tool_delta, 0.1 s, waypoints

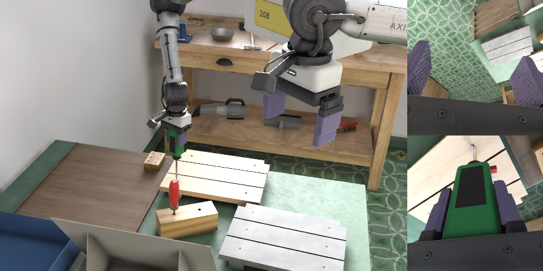R -79 868 1487, 0 100 1, -78 -1 62, 42. L 149 355 667, 0 100 0, -60 0 80, 94. Base. Camera 1088, 1 50 87, 100 -2 0

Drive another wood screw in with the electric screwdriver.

R500497505501501499490 L500500501 B500500500
